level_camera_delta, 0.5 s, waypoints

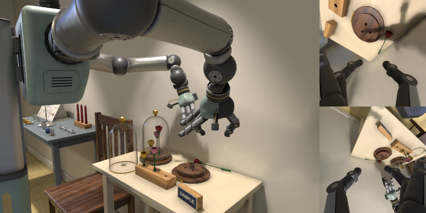R 168 188 695, 11 82 56, -98 0 19, 55, tips 0 -37 145, 23 101 131, 0 36 147, -23 101 131. L 160 246 1056, 31 91 -28, 29 19 94, 47, tips 0 33 145, 23 -102 130, 0 -32 146, -23 -102 130. Base. Camera 465, 0 15 99, 100 1 0

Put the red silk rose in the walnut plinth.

R500500500500500500499t500499500i500502498m500500500r500502498 L511639528501492508499t500499500i500500500m500501500r500500500 B500500500
